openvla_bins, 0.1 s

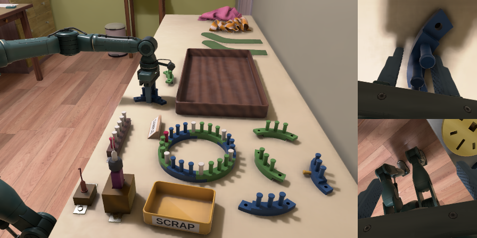R -495 94 479, 1 86 52, -47 46 -76, 110. L -112 -87 1191, 0 86 51, -25 50 -83, 41. Base. Camera 554, 0 -86 -52

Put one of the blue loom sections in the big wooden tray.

128 128 128 128 128 128 255 128 128 128 128 128 128 3 128 128 128
